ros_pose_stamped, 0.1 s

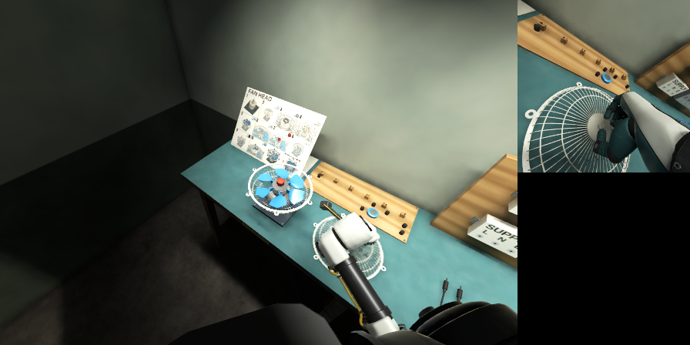R 306 -410 39, 0 0 -100, 34 -94 0, 11, tips 17 28 106, 18 66 108, 6 44 74, -10 40 66, -21 39 60. Base. Head -15 46. Camera 69 -25 708, 67 -18 -72, -26 -97 0
pose: {position: {x: 0.3065, y: -0.4103, z: 0.0390}, orientation: {x: 0.985, y: 0.174, z: -0.003, w: 0.002}}
gripper: {position: 0.0114}
thumb: {thumb_x: 0.0174, thumb_y: 0.0283, thumb_z: 0.1064}
index: {index_x: 0.0175, index_y: 0.0656, index_z: 0.1078}
middle: {middle_x: 0.0062, middle_y: 0.0439, middle_z: 0.0743}
ring: {ring_x: -0.0097, ring_y: 0.0401, ring_z: 0.0659}
little: {little_x: -0.0212, little_y: 0.0394, little_z: 0.0600}
base: {forward: 0.0000, left: 0.0000, turn_left: 0.000}
head: {pan: -0.262, tilt: 0.802}

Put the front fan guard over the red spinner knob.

pose: {position: {x: 0.3064, y: -0.4103, z: 0.0305}, orientation: {x: 0.985, y: 0.174, z: -0.002, w: 0.002}}
gripper: {position: 0.0115}
thumb: {thumb_x: 0.0171, thumb_y: 0.0283, thumb_z: 0.1069}
index: {index_x: 0.0169, index_y: 0.0656, index_z: 0.1081}
middle: {middle_x: 0.0061, middle_y: 0.0442, middle_z: 0.0742}
ring: {ring_x: -0.0098, ring_y: 0.0399, ring_z: 0.0664}
little: {little_x: -0.0209, little_y: 0.0394, little_z: 0.0602}
base: {forward: -0.0001, left: -0.0001, turn_left: 0.000}
head: {pan: -0.261, tilt: 0.802}
